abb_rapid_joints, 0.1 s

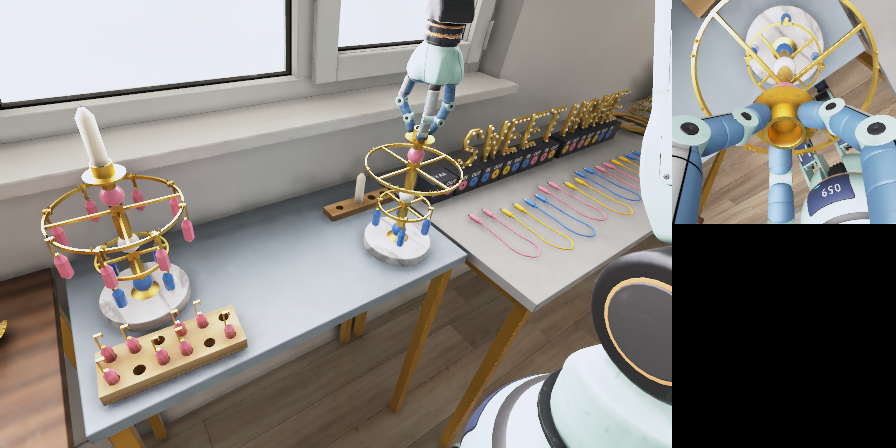R joints 19 15 99 3 58 139, 443 -150 286, 0 0 -100, -93 -36 0, 23, tips 0 -19 147, 18 9 147, -19 8 146. Torso joints 270. Base. Camera -16 363 574, 63 -46 -62, -54 -84 7
MoveAbsJ [18.8,14.6,99.2,3.1,58.2,138.5], vmax, fine, tool0;
g_MoveTo 23.4;
Set_thumb [0.0,-18.8,146.7];
Set_index [17.6,9.4,146.6];
Set_middle [-18.8,7.6,146.0];
Set_torso [270.0];
Set_base [0.0,0.0,0.0];

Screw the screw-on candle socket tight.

MoveAbsJ [18.8,14.4,99.3,3.1,58.2,141.5], vmax, fine, tool0;
g_MoveTo 8.6;
Set_thumb [1.0,-6.8,141.7];
Set_index [-1.4,4.4,138.5];
Set_middle [-4.9,-2.4,139.0];
